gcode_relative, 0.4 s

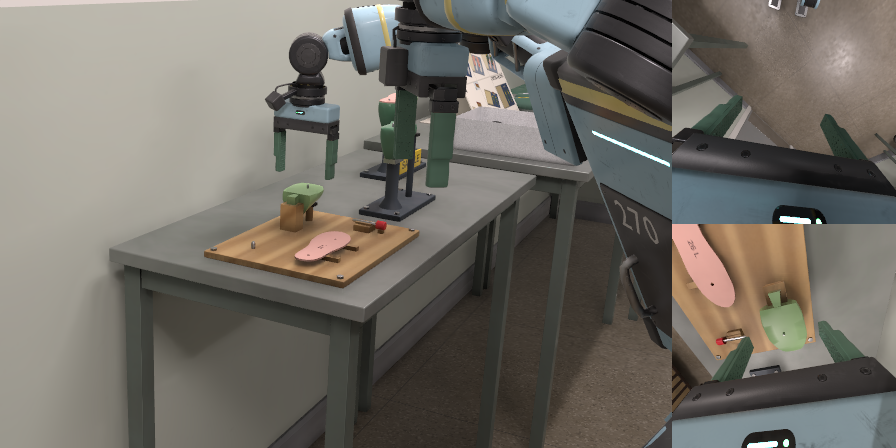R 428 -650 104, 0 0 -100, 79 -61 0, 92. L 430 46 282, 0 0 -100, 0 100 0, 110. Base. Camera 693 882 478, -20 -93 -29, -98 20 5

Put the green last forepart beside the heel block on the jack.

T1 G91 G1 X1.5 Y-1.1 Z-37.6 A0.0 B-0.1 C-0.5 S91.8
